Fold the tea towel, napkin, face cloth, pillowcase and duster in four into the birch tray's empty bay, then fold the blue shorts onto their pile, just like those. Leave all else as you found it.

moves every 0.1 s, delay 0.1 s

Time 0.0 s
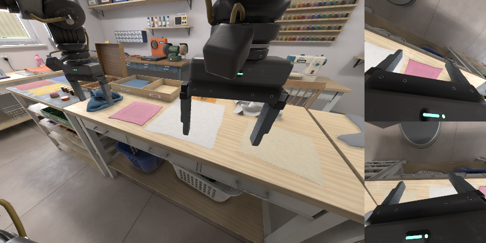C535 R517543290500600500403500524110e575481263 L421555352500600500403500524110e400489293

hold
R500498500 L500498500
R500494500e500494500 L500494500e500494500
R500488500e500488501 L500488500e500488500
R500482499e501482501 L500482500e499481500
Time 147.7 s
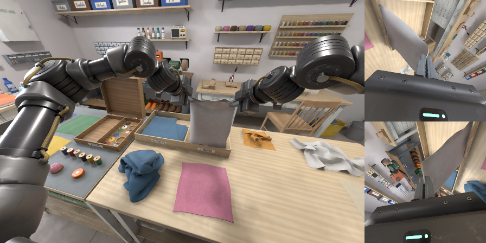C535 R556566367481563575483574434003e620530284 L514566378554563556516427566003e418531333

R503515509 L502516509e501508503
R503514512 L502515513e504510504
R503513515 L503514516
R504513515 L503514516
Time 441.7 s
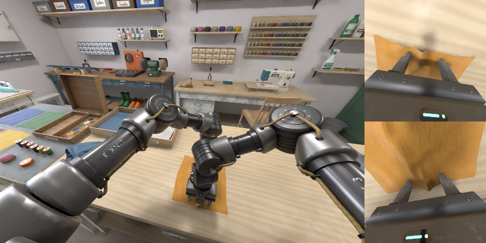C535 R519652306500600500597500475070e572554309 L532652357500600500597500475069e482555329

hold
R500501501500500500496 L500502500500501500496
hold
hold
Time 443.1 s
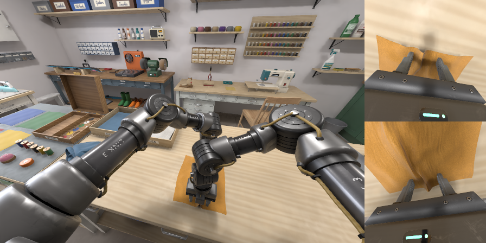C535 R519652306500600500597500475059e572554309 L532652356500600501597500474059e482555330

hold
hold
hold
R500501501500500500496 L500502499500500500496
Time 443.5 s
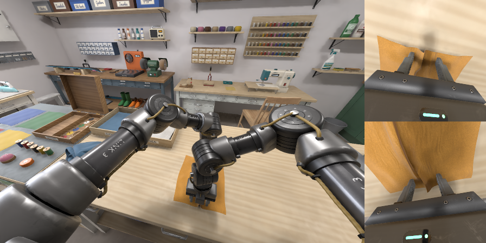C535 R519652306500600500597500475055e572554309 L532652357500600500597500474055e482555330

hold
hold
hold
R500501500500500500496 L500502500499500500496
hold
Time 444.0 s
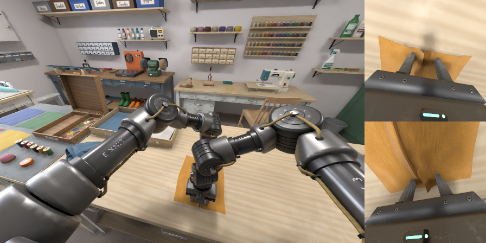C535 R519652306500600500597500475051e572554309 L532652357500600501597500475051e482555330

hold
hold
R500501500500500500497 L500502499500500500497
L500502499500500500497
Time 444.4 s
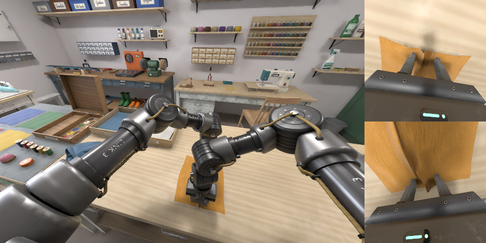C535 R519652306500600500597500475044e572554309 L532652357500600500597500475044e482555330

hold
hold
R500501500499500500496 L500502500499500500496
hold
R501501501500500500500
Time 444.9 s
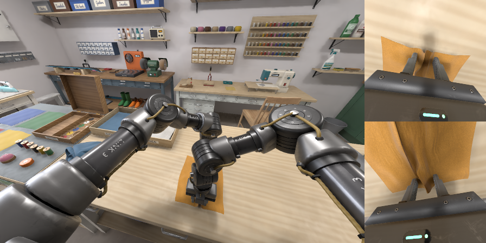C535 R519652306500600500597500475041e572554309 L532652357500600500597500475040e482555330

hold
R500501500500500500496 L500502499500500500496
R500501500
hold
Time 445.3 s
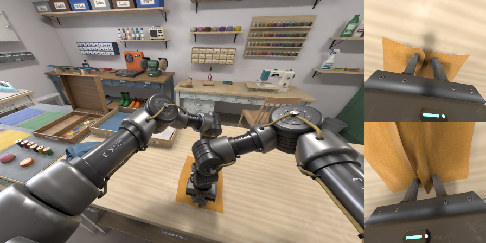C535 R519652306500600500597500475037e572554309 L532652357500600500597500475036e482555330

hold
R500501500500500500496 L500502500500500500496
hold
hold
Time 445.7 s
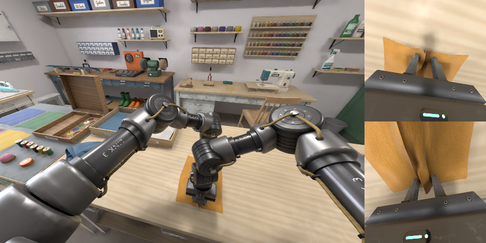C535 R519652306500600500597500475033e572554309 L532652357500600501597500475033e482555330

hold
R500501501500500500496 L500502500499500500496
hold
hold
hold
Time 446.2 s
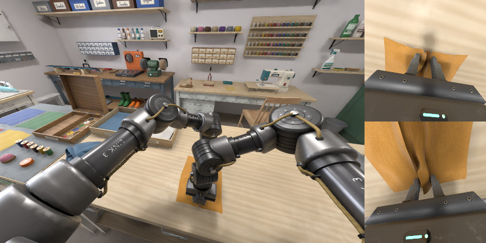C535 R519652306500600500597500475029e572554309 L532652357500600500597500475029e482555330

R501501500500500500497 L500502499500500500496
hold
hold
hold
R500501500500500500496 L500502500499500500497
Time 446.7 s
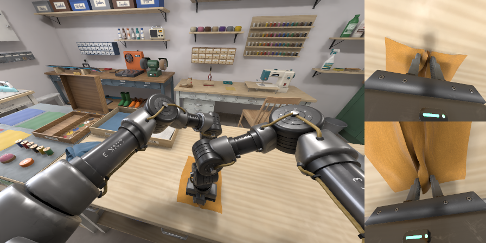C535 R519652306500600500597500475026e573554309 L532652356500600501597500475025e482555330

hold
hold
hold
R500501500500500500496 L500502499500500500495
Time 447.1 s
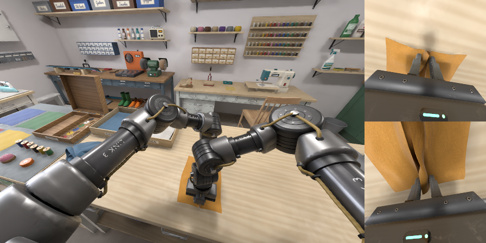C535 R519652306500600500597500475022e572554309 L532652357500600500597500475022e482555330

hold
hold
hold
R500501501500500500496 L500502500500500500497
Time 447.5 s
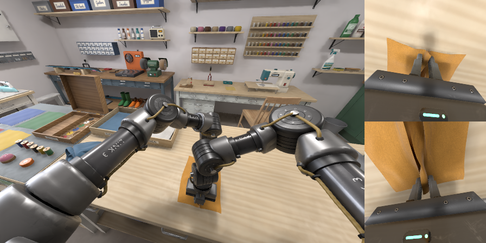C535 R519652306500600500597500475018e572554309 L532652356500600500597500475017e482555330

hold
hold
hold
R500501500500500500497 L500502500499500500496
hold
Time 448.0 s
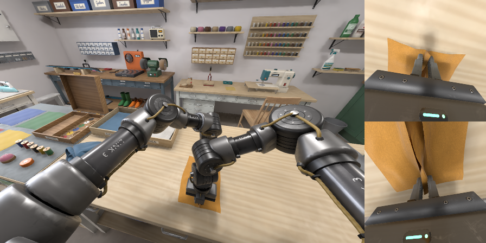C535 R519652306500600500597500475014e572554309 L532652357500600501597500475014e482555330

hold
hold
R501501500500500500497 L500502499500500500497
L500502499500500500506
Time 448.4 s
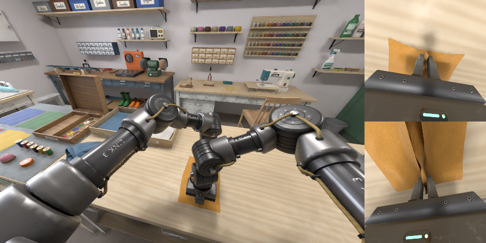C535 R519652306500600500597500475010e572554309 L532652357500600500597500475006e482555330

hold
hold
R500501500500500500497 L500502500500500500497
R500501500500500500497
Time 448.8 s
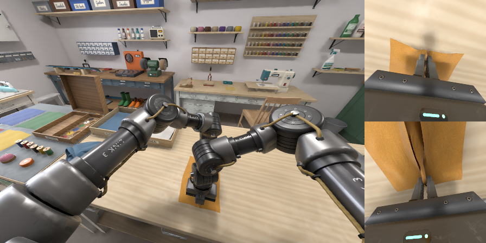C535 R519652306500600500597500475008e573554309 L532652357500600501597500475007e482555330

hold
L499502500499500501504
L499502500499500501495
hold
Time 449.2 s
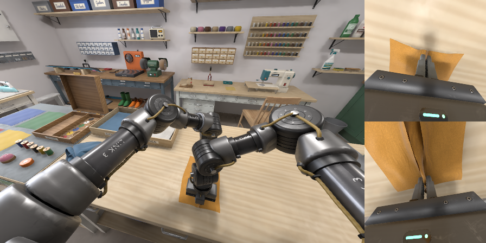C535 R519652306500600500597500475008e572554309 L532652357500600500597500474004e482555329

hold
hold
hold
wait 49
R500489500 L500490499500500499500
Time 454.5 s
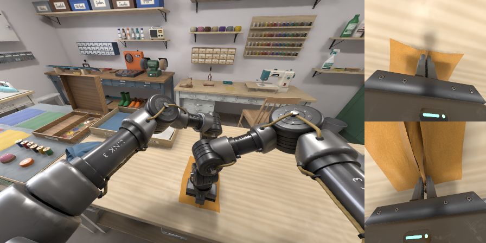C535 R519652306500600500597500475008e572554309 L532652357500600500597500474002e482555329

R501477500 L500478499499500498500
R501469501 L500468500499500497500
R501469498 L501468499499500497500
R504471496499499498500e502474495 L504470496499499496500
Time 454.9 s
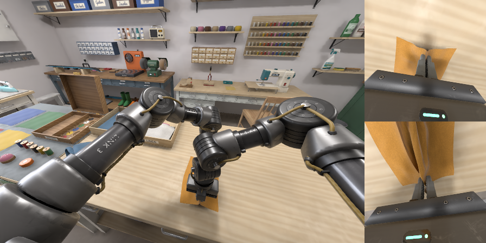C535 R519642306500600500597501475008e574546307 L532642356503600499597497474002e478548330

R508474493e503474494 L507474493499499495500
R511475492499499497500 L509475492499499494500
R512476491499499497500 L509476492498499494500
R511481490 L510480491498499495500
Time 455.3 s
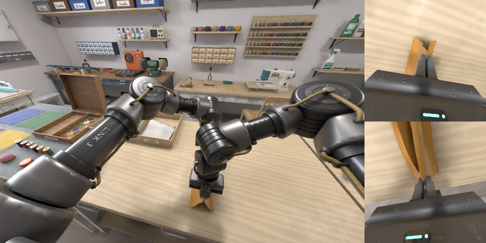C535 R522633303503600499597497476008e575538305 L535633354510600498597490476002e475543331

R511487491 L510487491499499495500
R511491491499500498500 L511491491499500496500
R511491491 L511491491499500496500
R510491491500500498500 L511491491499500496500
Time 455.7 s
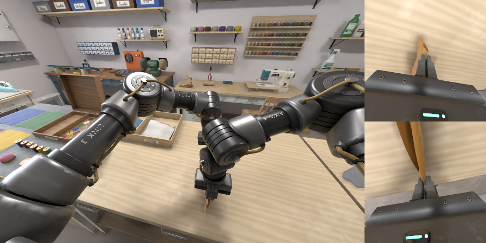C535 R527627300505600498597495476008e578533303 L538627350515599496596484477002e472540331

R510491491500500498500 L510491492499500495500
R506495494 L507494494
R503498498
hold
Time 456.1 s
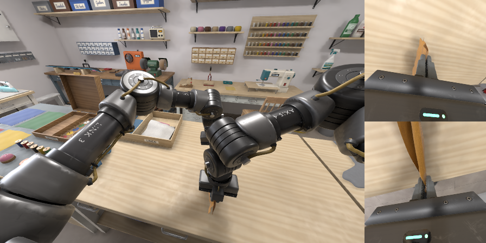C535 R530625297507600499597493476008e580530302 L542624348520598495595479477002e471539332

hold
hold
B498500500
B489500500
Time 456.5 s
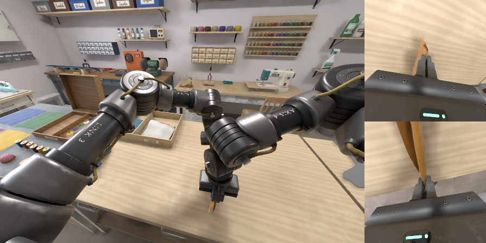C535 R530625297507600498597493476008e580530302 L542625347520598495595479477002e471539331

B474500500
B461500500
B456500500
B463500500
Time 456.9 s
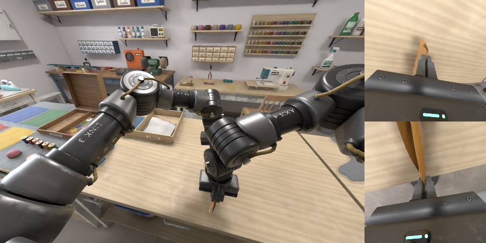C535 R530625297507600498597493476008e580530302 L542625347520598495595479477002e471539331

B478500500
hold
hold
hold
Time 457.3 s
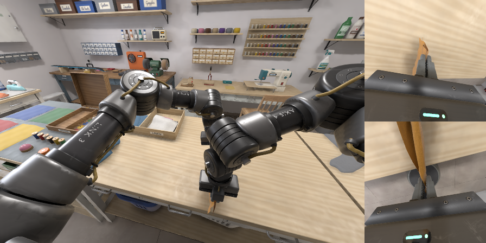C535 R530624297507600499597493476008e580530303 L542624348520598496595479477002e471539332

R499499498
hold
hold
hold
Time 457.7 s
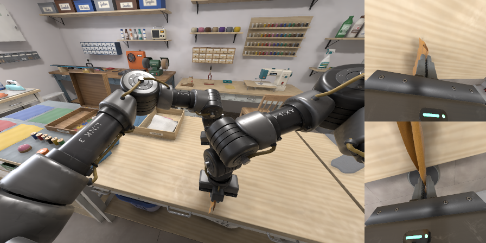C535 R530624297507600499597493476008e581530303 L542624348520598496595479477002e471539333

hold
hold
hold
hold
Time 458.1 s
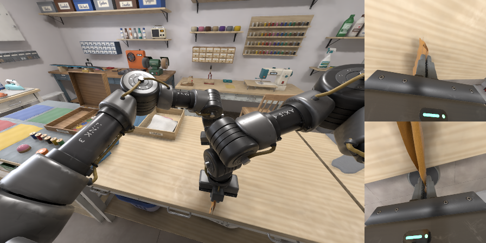C535 R530625297507600498597493476008e580530302 L542625347520598495595479477002e471539331

hold
hold
hold
hold
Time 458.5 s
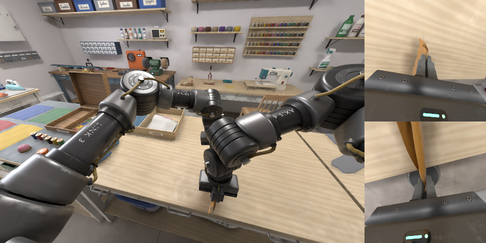C535 R530625297507600498597493476008e580530302 L542625347520598495595479477002e471539331

hold
R497505498 L498505499500500499500
R495510498500500499500e489501502 L496510498499500498500
R494514498e484500502 L494514498499500497500
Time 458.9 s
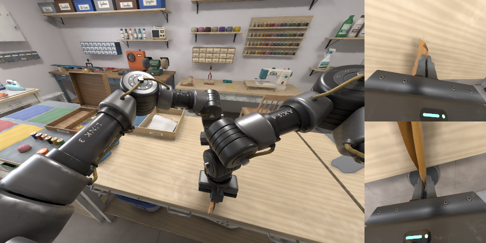C535 R529626297507600498597493476008e580530303 L541626347521598495595479477002e470539332

R493512499500500499500e485500502 L493512499499500497500
R489511500500500499500e482503503 L490511500499500496500
R486510502 L487511502499500496500
R484510503499500499500 L484511503499500495500
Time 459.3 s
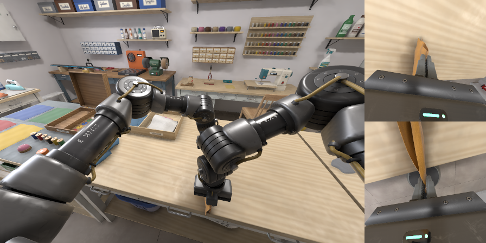C535 R525631297509600498597491476008e571531304 L537631347526596494594473477002e462544336

R483510504499500498500 L483510504499500495500
R483512504 L483511504499500495500
R483514503500499498500 L483513503499500495500
R484515503500499498500 L483515503499500495500
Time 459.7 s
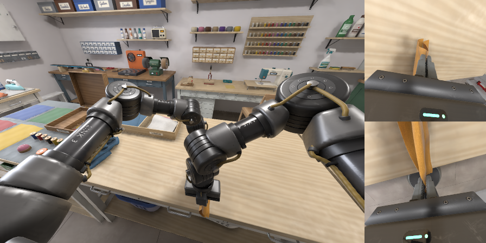C535 R519635298511599497597489476008e565534305 L532635348531595492592468478002e455547338

R484515503500500497500 L484515504499500495500
R485514504 L485515503498500495500
R487514503500500498500 L486514503499500495500
R488514502499500498500 L488514503499500495500
